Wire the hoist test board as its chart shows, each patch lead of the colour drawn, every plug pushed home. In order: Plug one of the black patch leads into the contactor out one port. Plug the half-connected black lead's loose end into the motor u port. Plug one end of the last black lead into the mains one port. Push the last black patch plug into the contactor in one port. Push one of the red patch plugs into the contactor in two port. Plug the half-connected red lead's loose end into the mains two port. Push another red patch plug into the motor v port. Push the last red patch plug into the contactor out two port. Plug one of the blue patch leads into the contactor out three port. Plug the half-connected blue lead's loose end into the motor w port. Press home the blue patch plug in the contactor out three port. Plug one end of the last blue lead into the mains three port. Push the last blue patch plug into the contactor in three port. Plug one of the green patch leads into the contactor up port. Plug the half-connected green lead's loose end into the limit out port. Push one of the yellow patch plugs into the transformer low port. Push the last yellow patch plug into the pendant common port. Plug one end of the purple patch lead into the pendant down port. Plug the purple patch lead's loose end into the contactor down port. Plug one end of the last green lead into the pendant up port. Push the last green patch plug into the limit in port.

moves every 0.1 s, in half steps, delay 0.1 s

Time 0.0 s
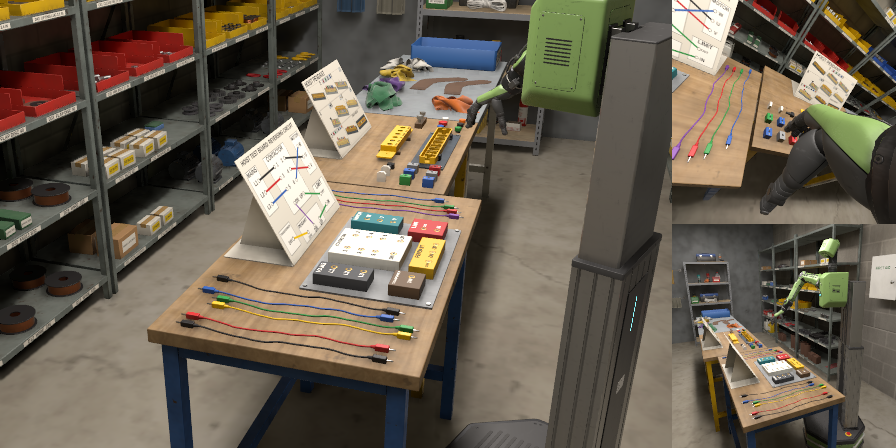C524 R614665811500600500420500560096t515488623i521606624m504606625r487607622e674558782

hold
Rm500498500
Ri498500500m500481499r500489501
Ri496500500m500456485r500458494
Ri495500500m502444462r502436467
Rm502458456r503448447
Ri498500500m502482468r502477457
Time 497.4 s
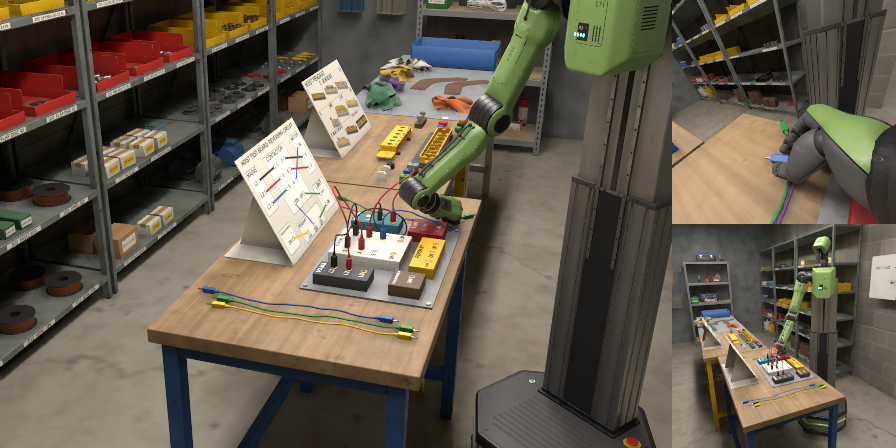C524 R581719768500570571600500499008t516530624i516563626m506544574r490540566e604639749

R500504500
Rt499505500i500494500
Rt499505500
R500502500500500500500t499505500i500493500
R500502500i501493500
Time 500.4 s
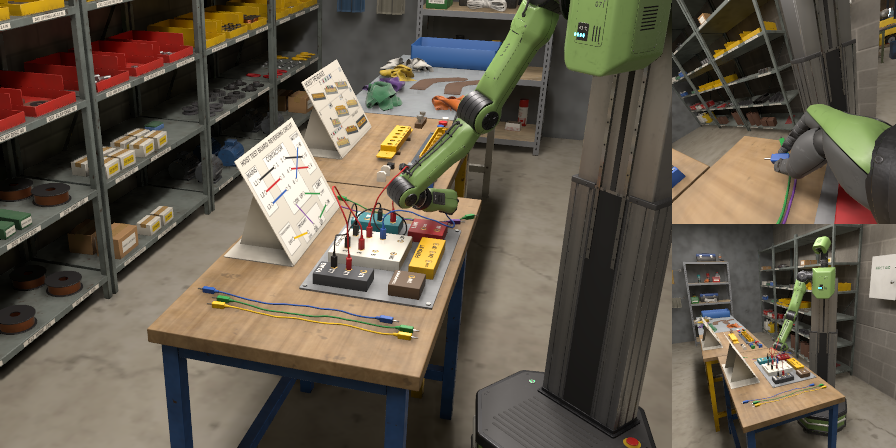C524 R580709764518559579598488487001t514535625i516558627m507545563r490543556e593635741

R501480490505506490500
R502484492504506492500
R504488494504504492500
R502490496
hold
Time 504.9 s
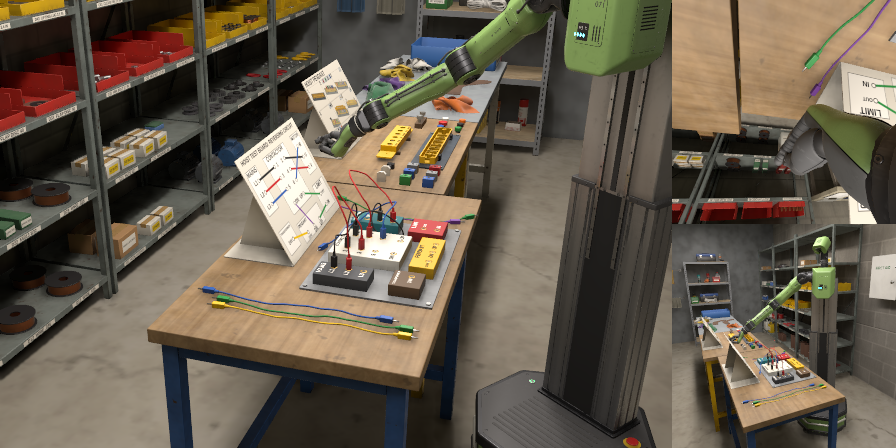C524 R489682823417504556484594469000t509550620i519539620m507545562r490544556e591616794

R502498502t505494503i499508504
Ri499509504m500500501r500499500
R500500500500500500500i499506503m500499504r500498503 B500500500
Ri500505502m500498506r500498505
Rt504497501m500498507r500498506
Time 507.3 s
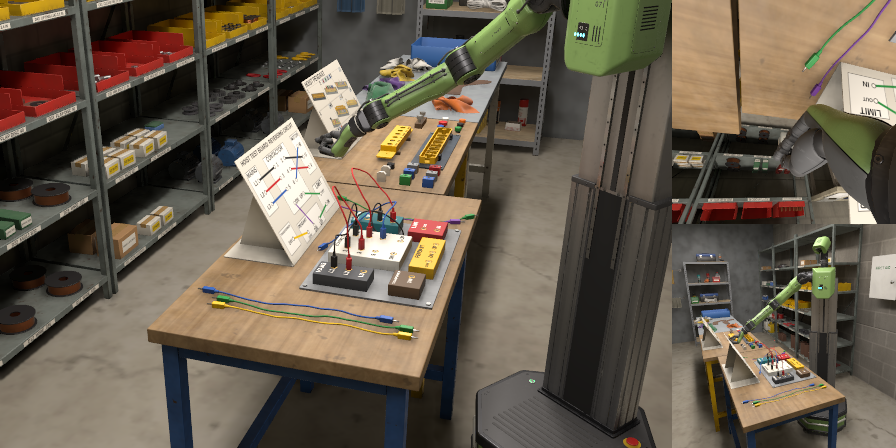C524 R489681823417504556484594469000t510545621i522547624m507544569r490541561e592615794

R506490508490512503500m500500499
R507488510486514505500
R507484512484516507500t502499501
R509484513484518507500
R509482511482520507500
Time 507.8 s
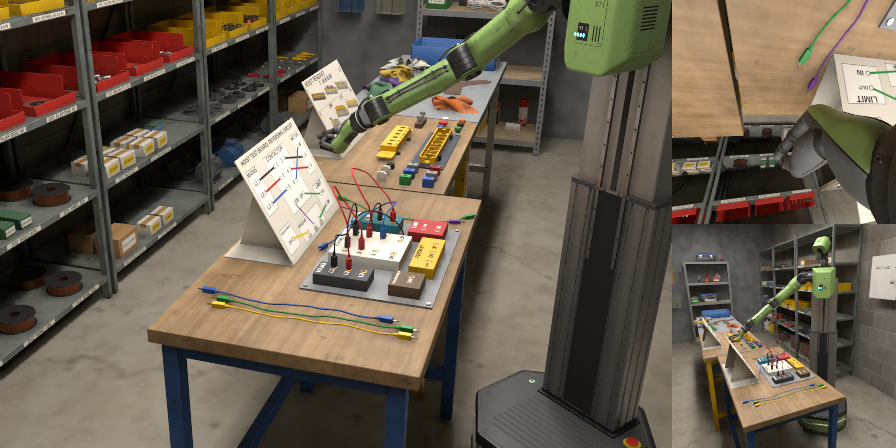C524 R491678826424507564476589461000t510545621i522547625m507544568r490542561e593612798

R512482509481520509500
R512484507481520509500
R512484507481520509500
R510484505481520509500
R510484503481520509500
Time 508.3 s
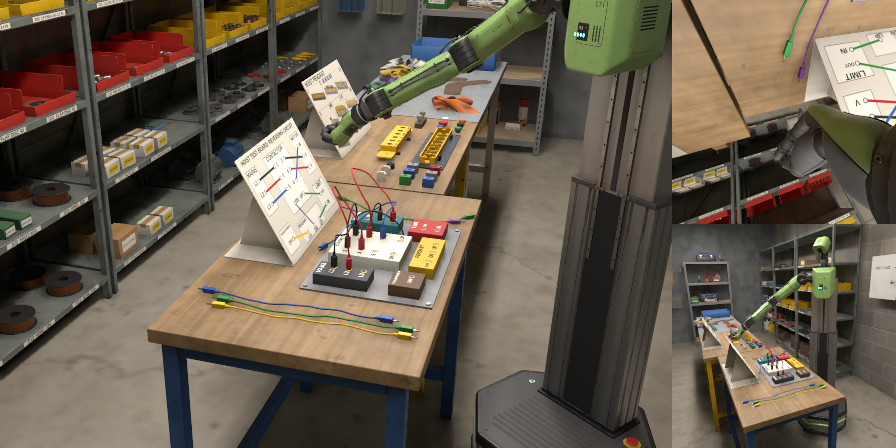C524 R494674828436514575461579452000t510545621i522547625m507544568r490542561e595608803

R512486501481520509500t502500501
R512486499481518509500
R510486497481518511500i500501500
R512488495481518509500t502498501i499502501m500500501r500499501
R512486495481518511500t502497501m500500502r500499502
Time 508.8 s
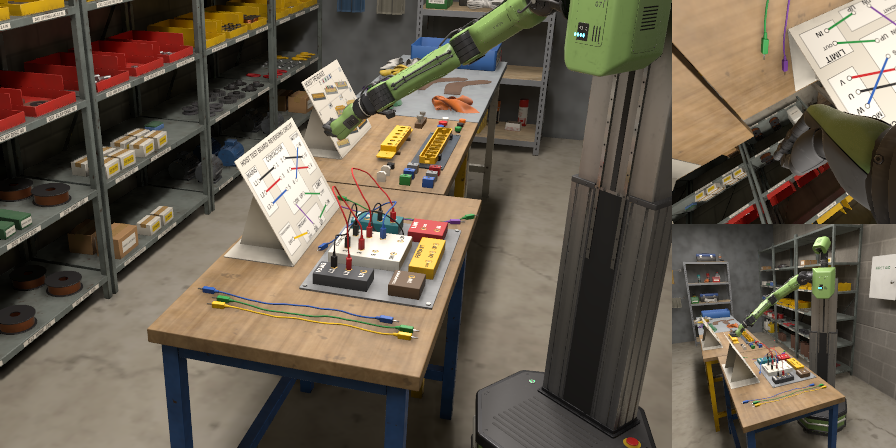C524 R498671829448523582446566448000t510546622i522546624m507544568r490542561e595603808

R512488493481518511500m500500503r500499502
R513488491481518511500r500500502
R513490489481518511500t502499500
R515490489481518509500
R515490487481518511500
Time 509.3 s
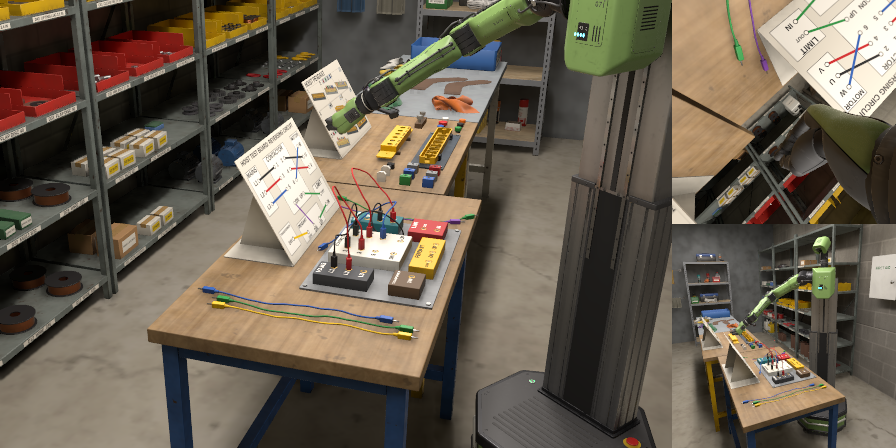C524 R501669827460533585432551448000t509545622i521547624m507544571r490541563e596597811

R515492485481518511500t502500500i501501500
R515492485481518511500m500500499r500500499
R515494483481518511500r500500498
R515494481481516511500m500500498
R517494481481516511500
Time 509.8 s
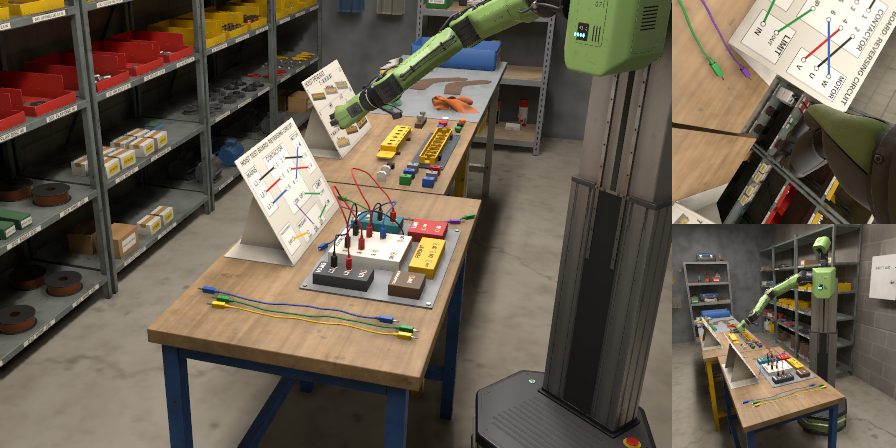C524 R506667822470545584420536452000t509544622i521545624m507544570r490541562e595592814

R517494481481516511500
R517496481481516511500m500500499
R519498479481516509500r500500499
R517496481483516509500
R515498483486514507500
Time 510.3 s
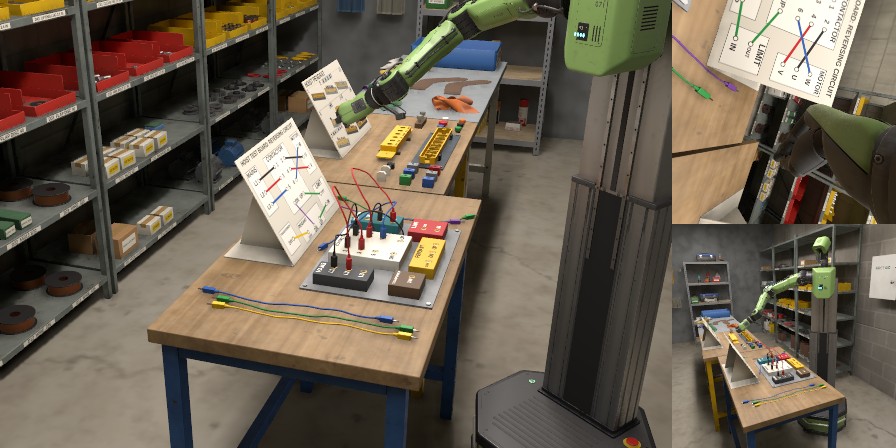C524 R510666817477556579411520460000t509544622i521545624m507544569r490541561e594586815

R511498487488510505500
R509500490492506504500
R504500494496504502500
hold
hold
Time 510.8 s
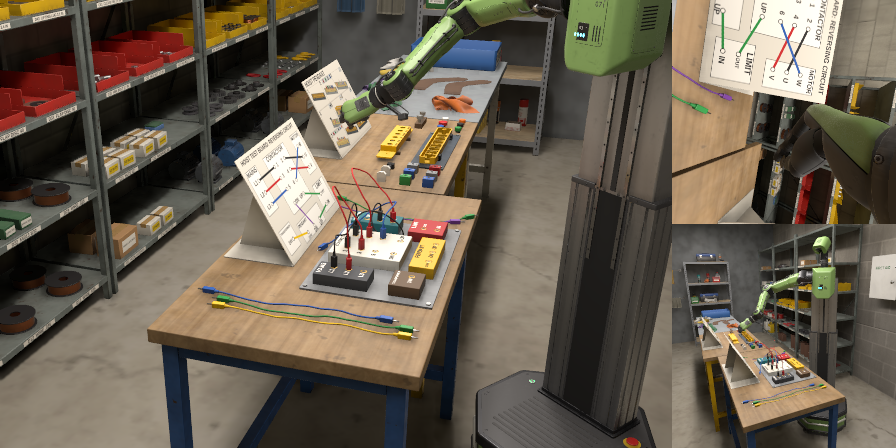C524 R512666814480562576407513465000t509544622i521545624m507544569r490541561e594585816

Rt501500500
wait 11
B501500502
B505500512
B512500529
Rt502501500 B518501546
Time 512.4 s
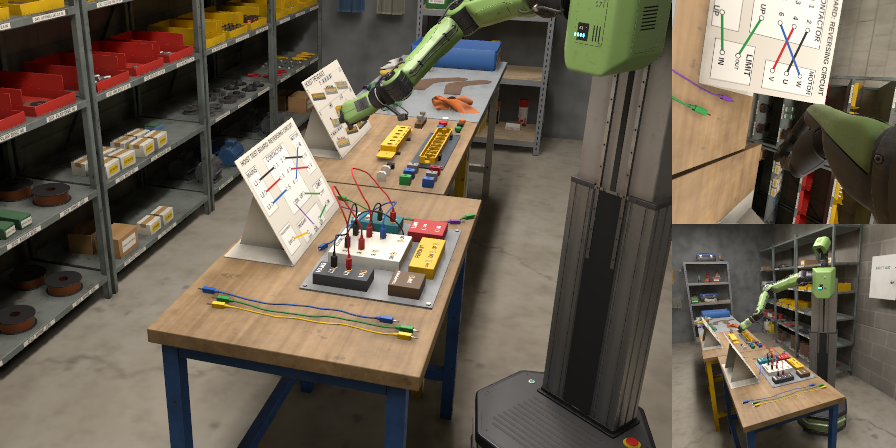C524 R510666811478562576408513463000t509544622i521545624m507544569r490541561e589585812

R495500491 B524501560
R495500489 B528502569
R499500494500500500500 B530502574
Rt502500500 B529502575
B528502570
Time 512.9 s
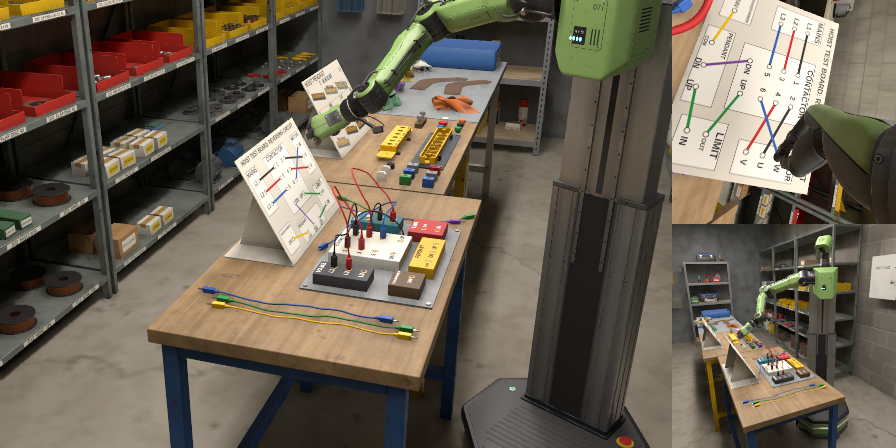C524 R483666763462562569419513443000t509544621i521545624m507544569r490541561e559585780

B524502561
B519501548
B513501532
R504498506 B507501515
R503498511
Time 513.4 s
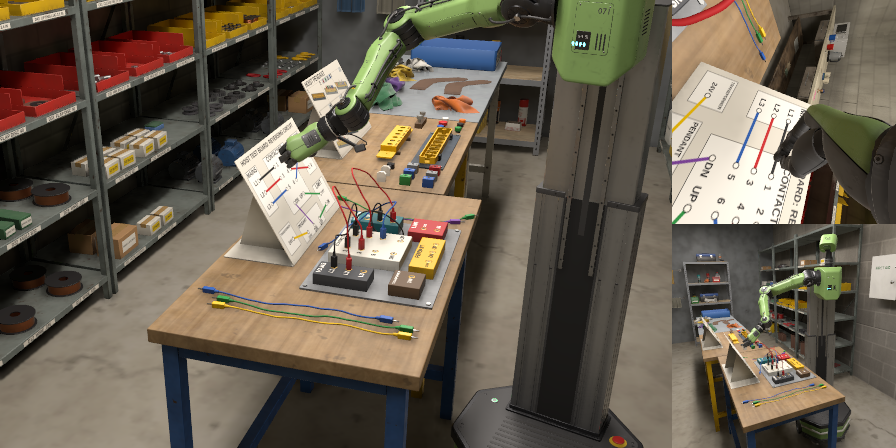C524 R471666721451561561430514430000t509544621i521545624m507544569r490541561e545585757

R503498508
hold
hold
hold
hold
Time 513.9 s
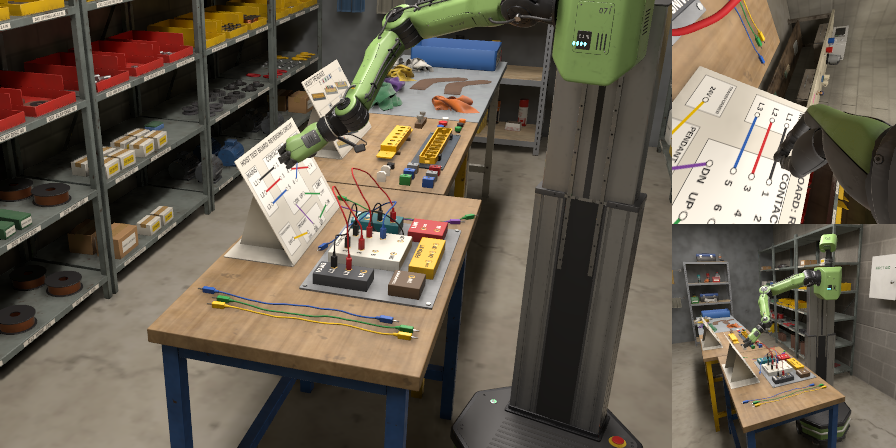C524 R471666723450562561430513430000t509544621i521545624m507544569r490541561e545584757

hold
hold
R500500500497504501500 B500500500
R501500498492508503500
R501500498487512502500
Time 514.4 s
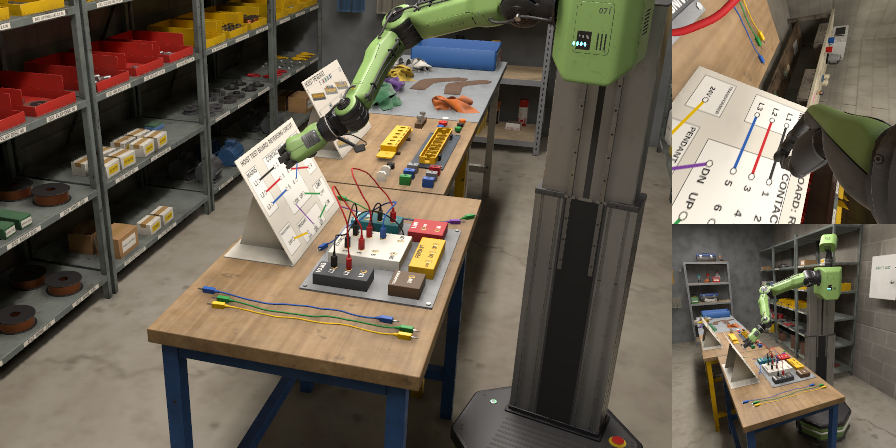C524 R471666723451562561429512431000t509544621i521545624m507544569r490541561e545585757

R499500497487516504500
R498498495484518505500
R496496491481518506500
R493492487478518507500
R490492486478520507500i501503501
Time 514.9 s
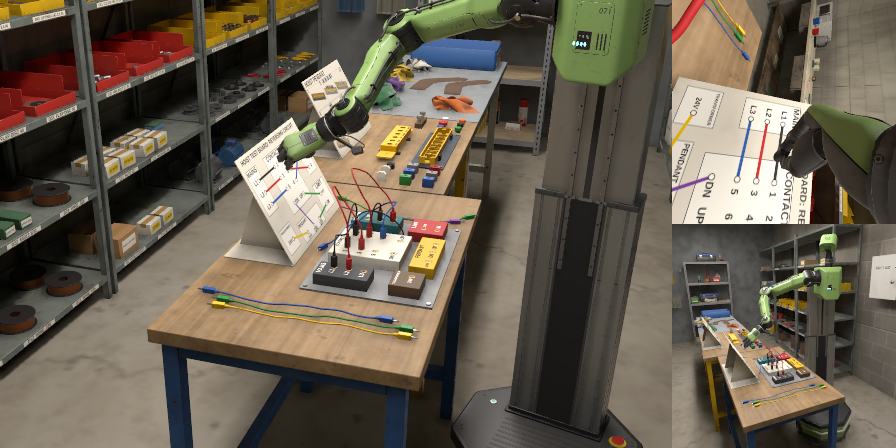C524 R471666721458570558419500442000t509544621i521545624m507544569r490541561e546588756

R488488485478518507500t502499501i501505502m500500501r500500501
R487486482478516507500t502495501i500508503m500500504r500500504
R483482480477516509500t501492501i499512503m500500505r500499505
R483482477477516509500t501493501i499508502m500500505
R483482477477516509500t501494501i498509501r500500502
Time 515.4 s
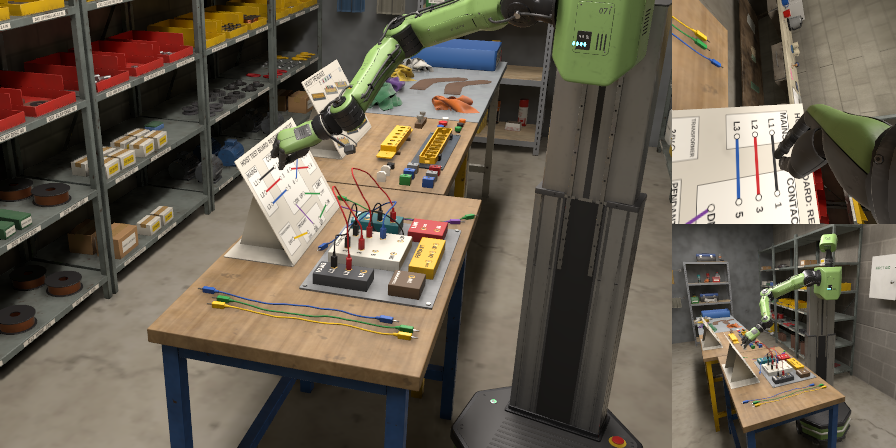C524 R468663716462578549411484457000t511539622i521552626m507544573r490540565e545591754

R486484479476516508500t502496501i499507500
R491488482477518506500t502497501i498509501
R498496487478518504500t502498501i499504499
R505506494478518502500i499503499
R513514500478520502500t501498500i498502499
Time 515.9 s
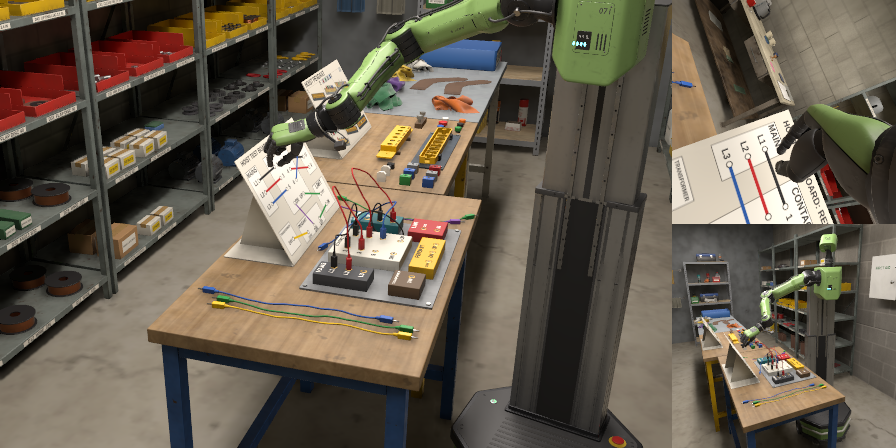C524 R465661711464585538407472476003t513533624i519560626m507544575r490540566e546594753

R521524507479522501500t501498500
R528532510480522499500t501497500i498503500
R536540514481522497500
R542544520481524497500t501498501i498502500
R550550526482526495500
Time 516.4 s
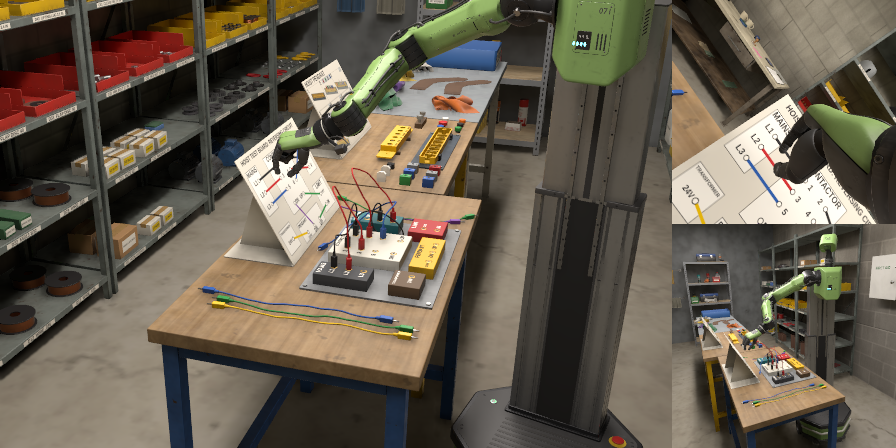C524 R472669713472592528404471501008t514530624i516563626m507544575r490540566e550599754

R554552530485526494500t501498500i499502499
R559556533488526494500i500502500
R561556534488526494500t500498500i500502500
R560556536487528495500i500502500
R555554533487526495500t500499500
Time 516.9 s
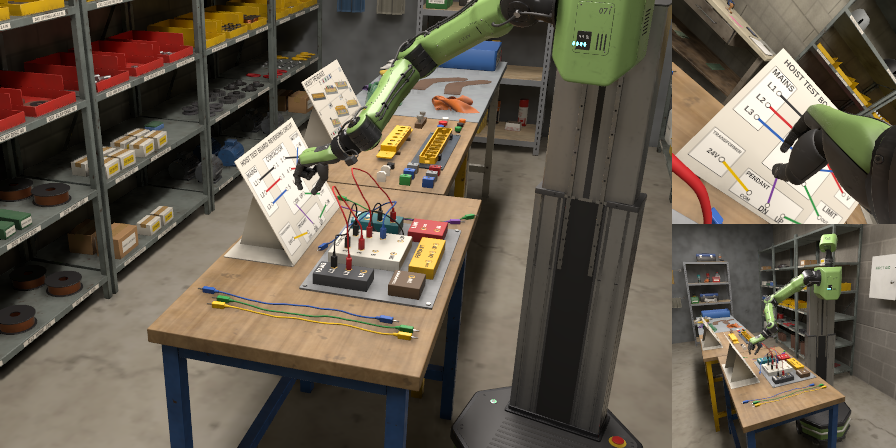C524 R488684721482596521407477527012t515528624i515565625m507544575r490540566e558605758

R551556531489526494500
R546558529489524494500
R539558520489522494500
R531558514488518494500
R521552504489512494500
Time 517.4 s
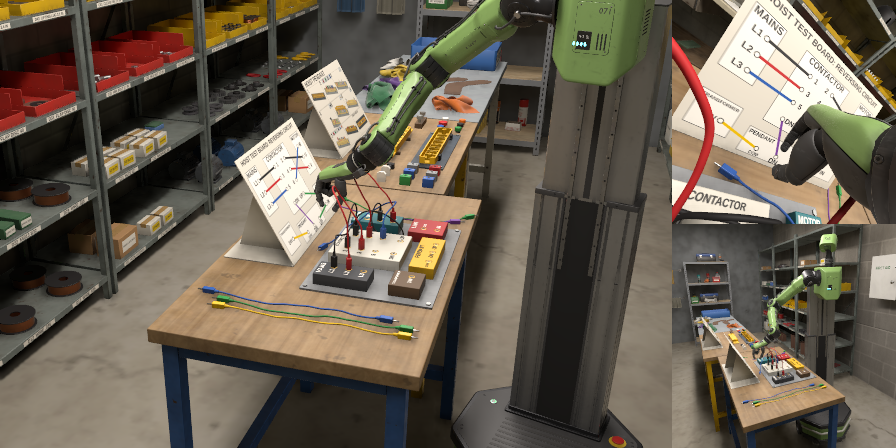C524 R500699728491599513414486549013t515527624i515566625m507544575r490540566e566614757

R512546499491508495500
R505534494493504496500
R503526495495502497500
R500512496
hold
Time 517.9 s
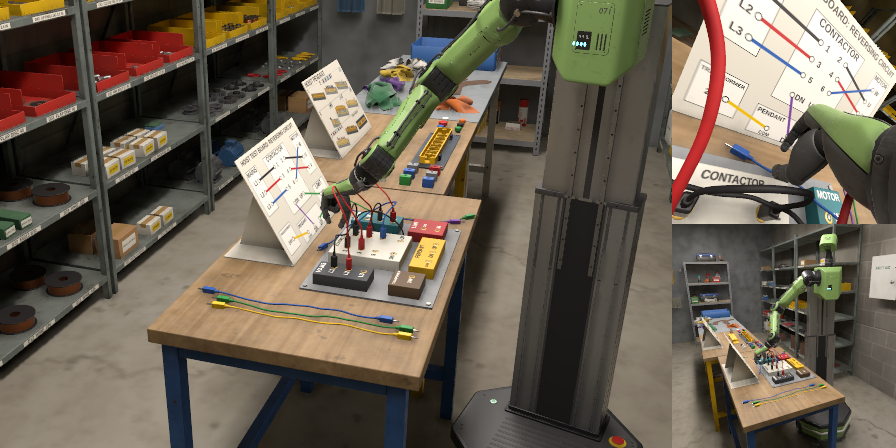C524 R502709728495600506417492555013t515527624i515566625m507544575r490540566e569619753

hold
R499500497497500501500
R496502495497498501500
R493502492496496500500
R494502490495496502500
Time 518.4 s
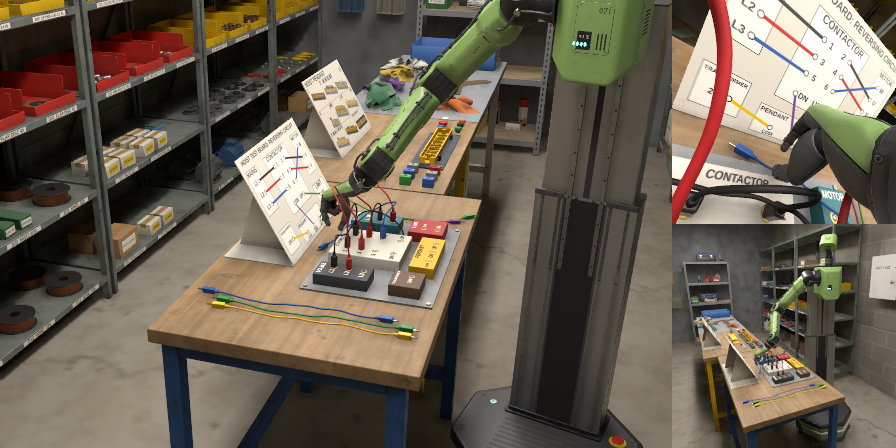C524 R502709726495600504416493554013t515527624i515566625m507544575r490540566e569619753

R494504490495496502500
R492504489495496502500
R492504489493496501500
R493504487493496501500
R491506486493496501500
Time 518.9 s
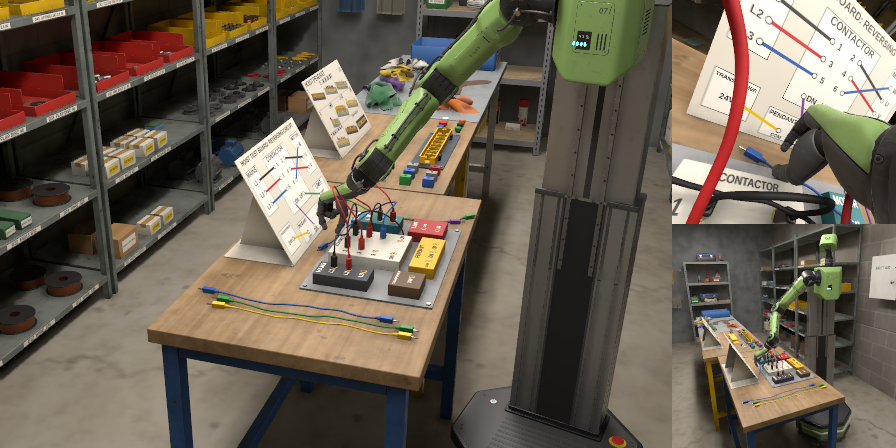C524 R500710723494600498414495551013t515527624i515566625m507544575r490540566e569620752

R491506486493496501500
R490506488493496501500
R490506488493496501500
R490506488495496502500
R492508489496498500500
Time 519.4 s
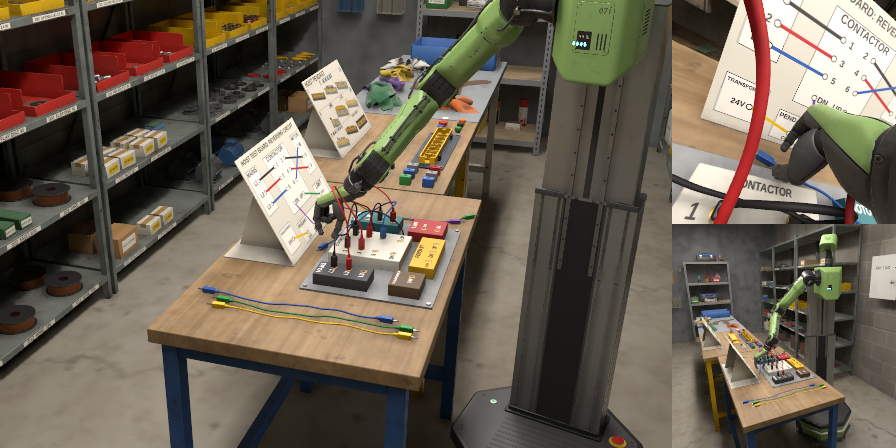C524 R497712720493599492412498548013t515527624i515566625m507544575r490540566e569621750

R494508495
R494508495497498501500
R495506497
R496508500500500500500
R496508498501502498500
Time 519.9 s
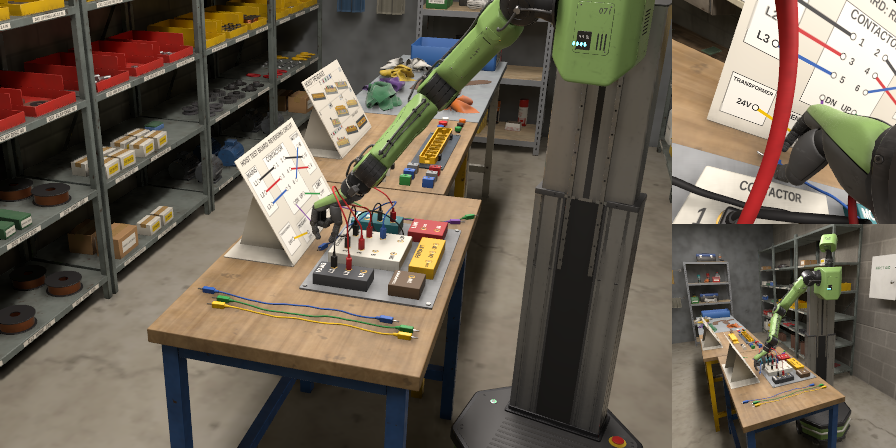C524 R496715719493599490412499547013t515527624i515566625m507544575r490540566e568623747

R496508498
R496506498
R498506499503500499500
R499506497
R500506496501500498500
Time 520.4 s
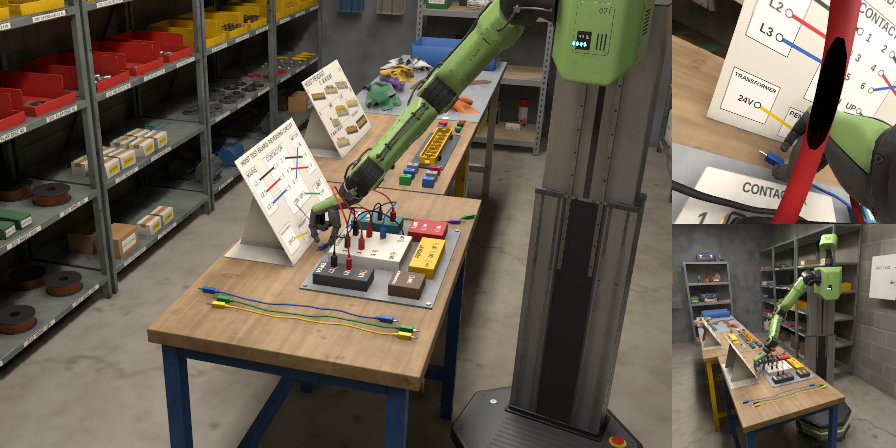C524 R495717718495599491412499547013t515527624i515566625m507544575r490540566e568624744

R499506497501500498500
R499506497
R499504497501500498500
R501502498
R500502500
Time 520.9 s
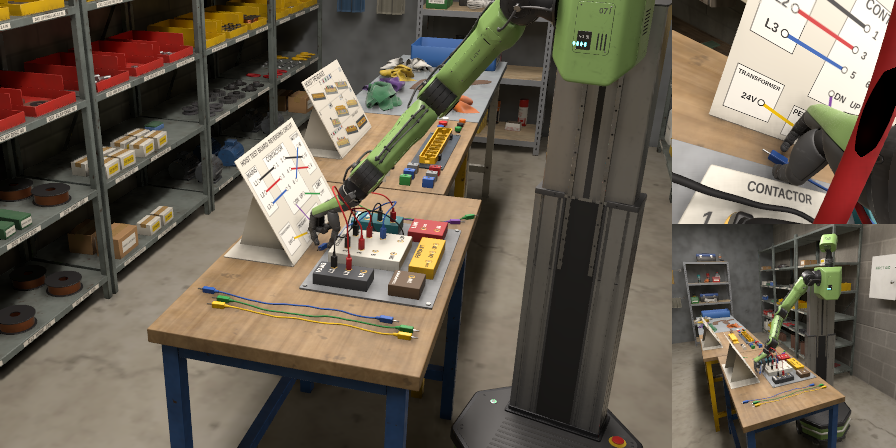C524 R495718717496600492412500547011t514529624i515566625m507544575r490540566e568625742

R500504500501500498500
Rt501504500i500496500
hold
Rt501502501i500496500
Rt501501501i500496500
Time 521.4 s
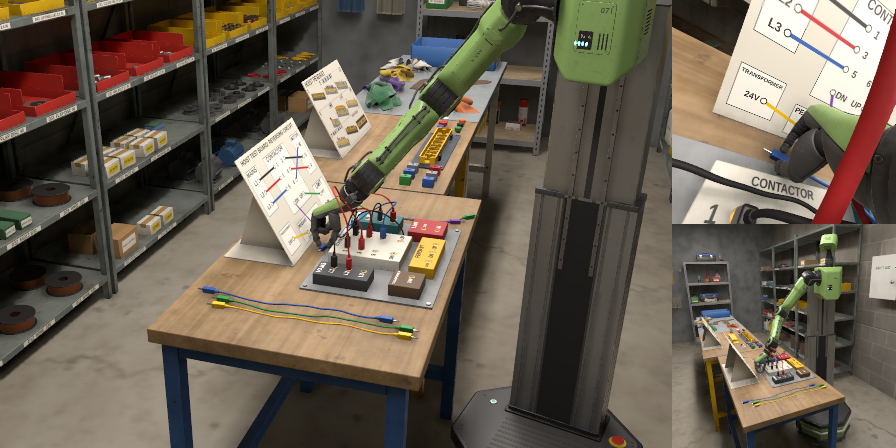C524 R496718716496600492412500547003t514535623i515563625m507544575r490540566e568626742

Rt501501501i500496500
Rt501497501i500499500
Rt502504499i501492498m500500498r500500499
Rt503513495i503485494m500500497r500500497
Rt504520492i504480491m500500497
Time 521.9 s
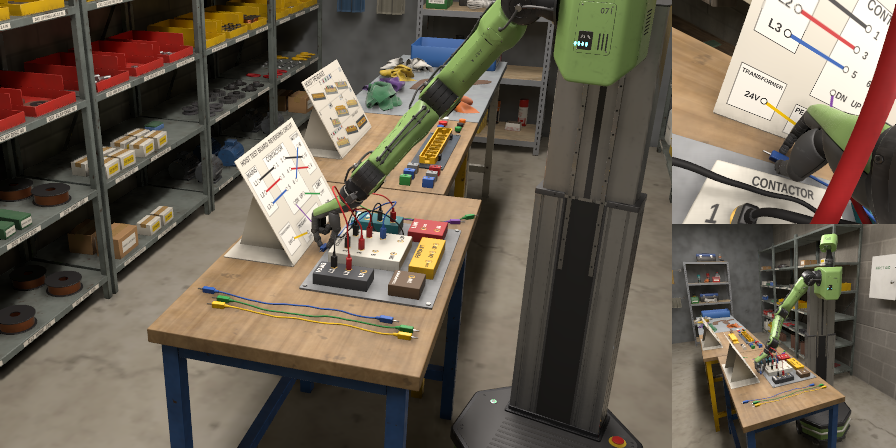C524 R496718716496600492412500547001t514535623i516559625m507544573r490540565e568626742

Ri503483493m500500497r500500497
Rm500500497r500500497
R492500507m500500497
R494498508500500500500t504520493m500500497r500500497
R494496508499500502500m500500497r500501497
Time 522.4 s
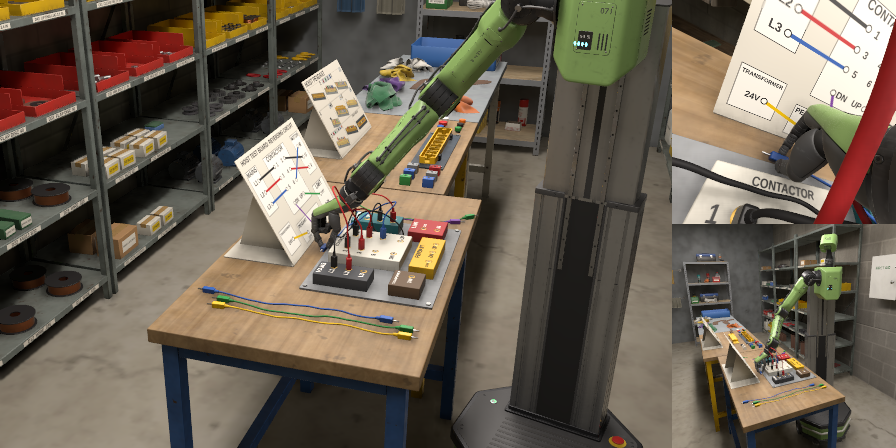C524 R496718716496600492412500547000t514536623i516557624m507544569r490540560e568626742

R496492507t504521492m500500497
R497488505499502502500m500500497r500501497
R500486504499502502500t503517494i503483493m500500497r500501498
R499486502498500504500
R500486500t503516494i503484493m500501498r500501499
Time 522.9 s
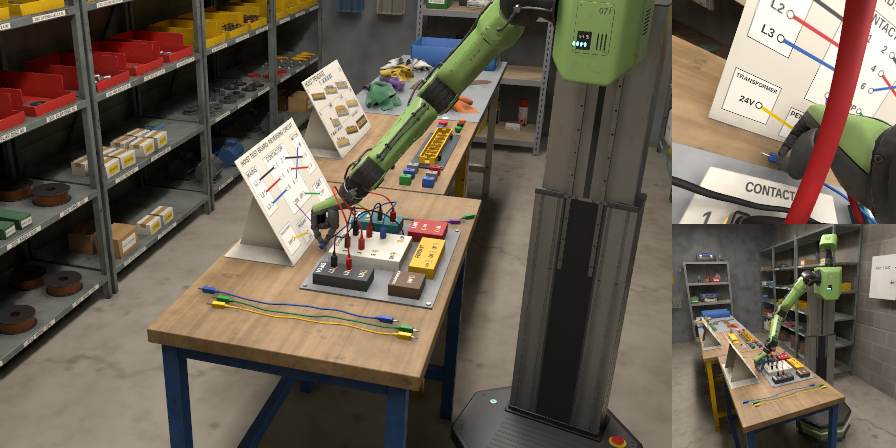C524 R495716718494599491412499548000t515540623i517554623m507544564r490542557e568624745

R499486497t503517493i503484493
R499484497501498503500
R501484498
R501484498
R501486498502498501500
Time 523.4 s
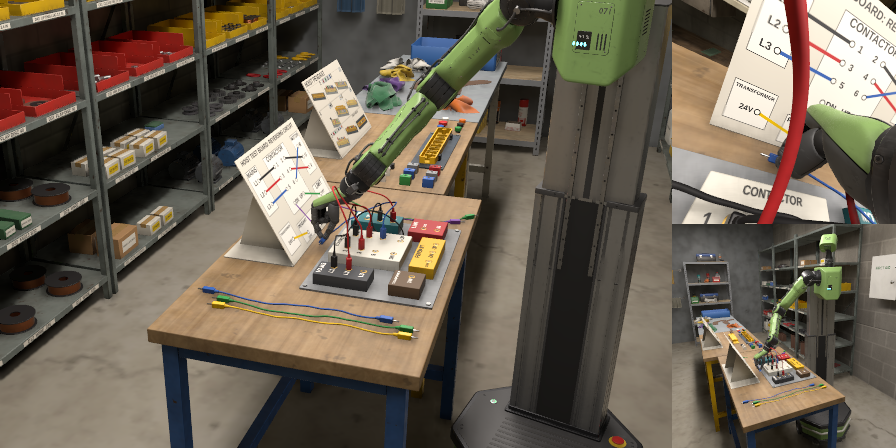C524 R495712717492599491412497547000t515540623i517553624m507545563r490543556e568622748

R501484498502498501500
R500484500504500502500
R500482500
R500482500504500502500
R501482498504498502500
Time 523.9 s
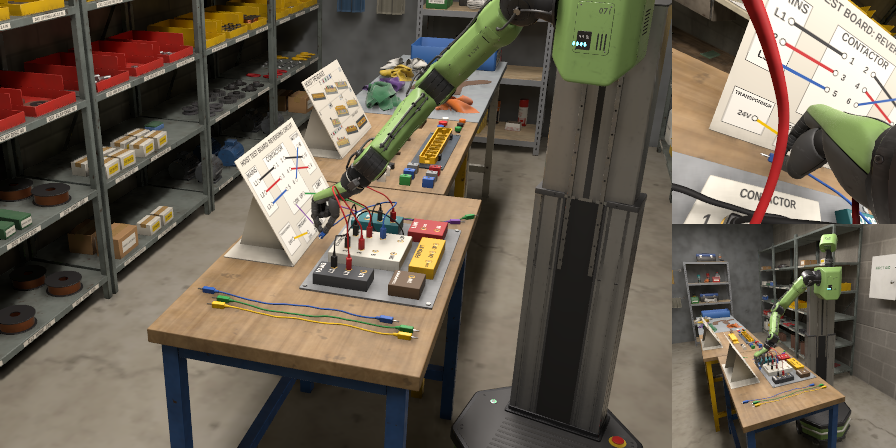C524 R495707717491599494411495546000t515540623i517553623m507545563r490543556e567619751

R502482501504500500500
R502482501504500500500
R501484498504500500500
R501488498504500500500
R500490500
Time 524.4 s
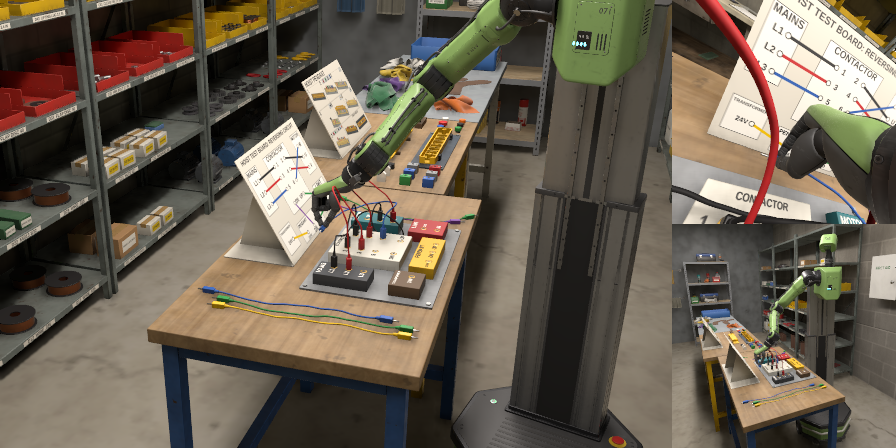C524 R495703717490599498411492546000t515540623i517553623m507545563r490543556e566617753

R500494500
hold
R500500500500500500500
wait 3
R500492500
R501486503499502502500
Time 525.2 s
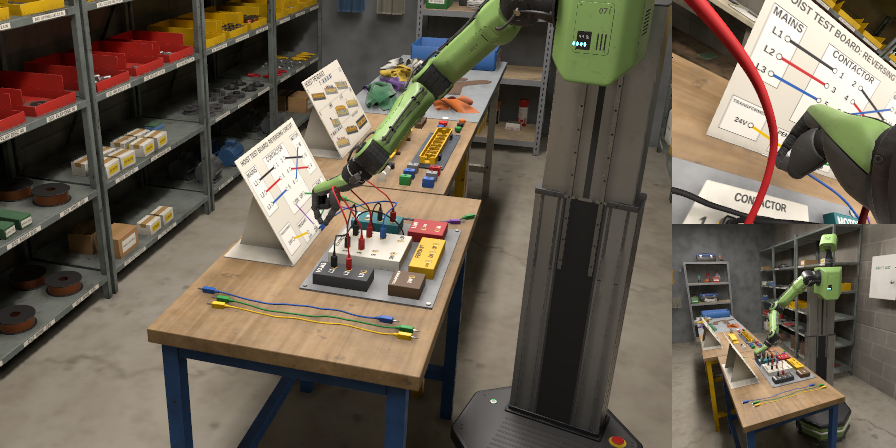C524 R495702717489599498411491546000t515540623i517553623m507545563r490543556e565617753

R500482504498502504500
R499482502498502504500
R499480502500504504500
R499478502500504504500
R501476503500506504500
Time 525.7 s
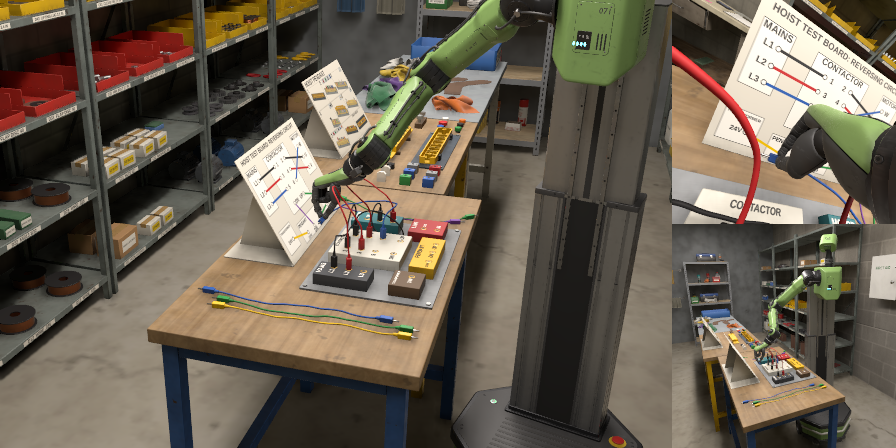C524 R495697718486599498413488548000t515540623i517553623m507545563r490543556e564613756

R504476502499506506500
R504478500497506505500
R504480500497508505500
R506484497497510505500
R507486495495512504500
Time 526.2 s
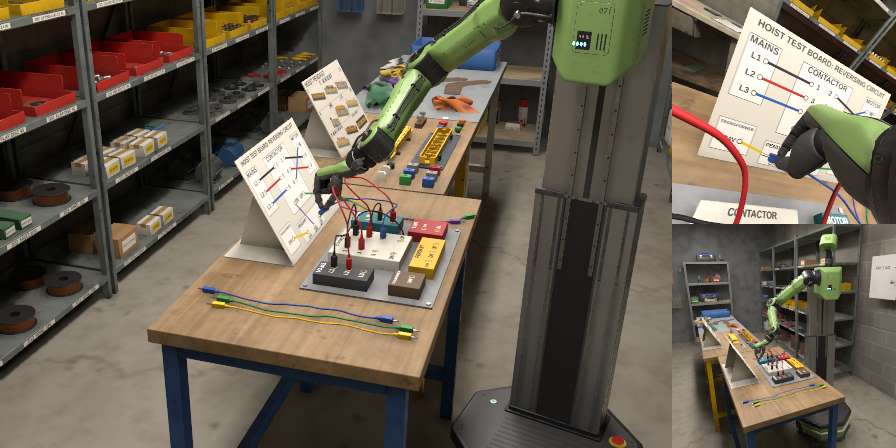C524 R495691718481598497417486554000t515540623i517553623m507545563r490543556e562609758

R507488495495512504500
R506488497498512504500
R505486498498512504500
R507488499497514505500
R507488499497512505500
